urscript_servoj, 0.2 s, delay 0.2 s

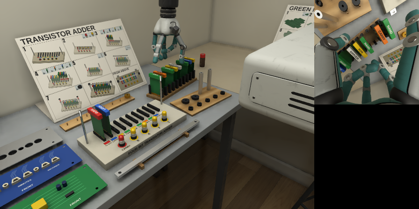R joints 16 52 80 6 49 -26, 663 -148 138, -1 9 -100, 99 11 0, 61, tips 0 -74 147, 111 -36 130, 12 16 146, -12 16 147, 16 5 117. Torso joints 783. Base. Camera 29 490 441, 64 -58 -50, -69 -72 -4
servoj([0.2739, 0.9138, 1.4002, 0.1077, 0.8633, -0.4512])
rq_move(157)
set_thumb([0.000, -0.074, 0.147])
set_index([0.111, -0.036, 0.130])
set_middle([0.012, 0.016, 0.146])
set_ring([-0.012, 0.016, 0.147])
set_little([0.016, 0.005, 0.117])
set_torso([0.783])
set_base([0.000, 0.000, 0.0000])

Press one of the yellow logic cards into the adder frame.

servoj([0.2776, 0.9431, 1.3936, 0.1047, 0.8371, -0.4539])
rq_move(158)
set_thumb([0.000, -0.075, 0.147])
set_index([0.112, -0.036, 0.129])
set_little([0.016, 0.005, 0.116])
